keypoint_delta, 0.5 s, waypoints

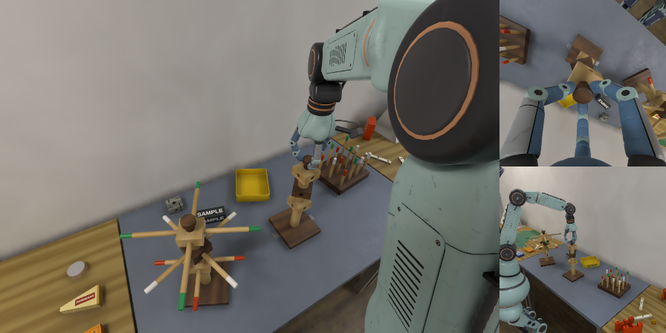R 160 409 479, 1 100 1, -87 1 -50, 26, tips 0 -20 146, 18 10 146, -19 11 146. Base. Head -29 42. Camera 730, 0 67 74, 100 0 0

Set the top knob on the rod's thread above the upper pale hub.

R500502500490500469509499530t500512495i486491493m513492494 E501500
